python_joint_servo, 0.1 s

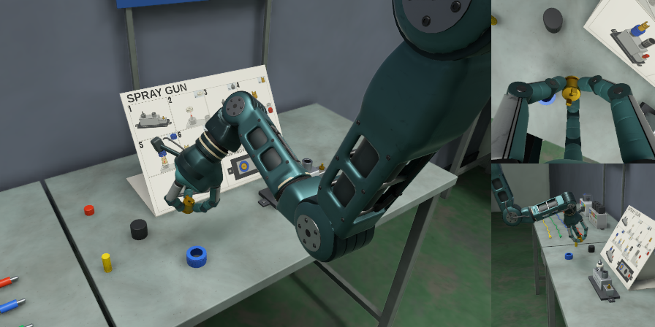R joints 20 12 99 44 -97 82, 510 -68 965, 35 -5 -93, -16 -99 -1, 19, tips 0 -20 152, 14 8 152, -16 9 153. Torso joints 814. Base. Camera 0 394 1498, 52 -66 -54, -77 -64 4
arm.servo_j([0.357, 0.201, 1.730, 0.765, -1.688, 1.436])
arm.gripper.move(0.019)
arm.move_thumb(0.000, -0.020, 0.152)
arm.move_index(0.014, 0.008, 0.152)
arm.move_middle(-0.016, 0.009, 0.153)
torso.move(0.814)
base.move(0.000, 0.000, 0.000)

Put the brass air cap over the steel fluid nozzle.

arm.servo_j([0.408, 0.153, 1.801, 0.778, -1.605, 1.494])
arm.gripper.move(0.004)
arm.move_thumb(0.000, -0.009, 0.147)
arm.move_index(0.000, 0.000, 0.145)
arm.move_middle(-0.002, 0.002, 0.145)
